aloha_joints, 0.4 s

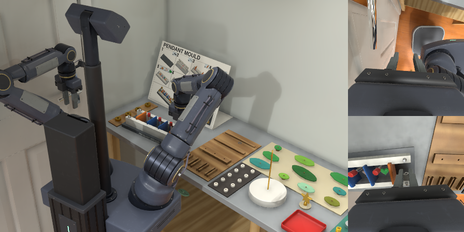R joints -4 47 32 95 -46 63 63, 453 -26 59, 0 0 -100, -9 -100 0, 14. L joints -21 -37 -21 125 -32 91 -1, 182 341 214, 0 0 -100, -9 -100 0, 40. Torso joints 476. Camera -1077 -991 1236, 71 47 -52, 55 -84 0
[-0.366, -0.646, -0.359, 2.185, -0.563, 1.595, -0.017, 0.36, -0.075, 0.821, 0.551, 1.665, -0.804, 1.102, 1.106, 0.13, 0.476]

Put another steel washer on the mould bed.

[-0.366, -0.646, -0.359, 2.185, -0.563, 1.595, -0.017, 0.37, -0.076, 0.868, 0.513, 1.684, -0.842, 1.035, 1.127, 0.00, 0.476]
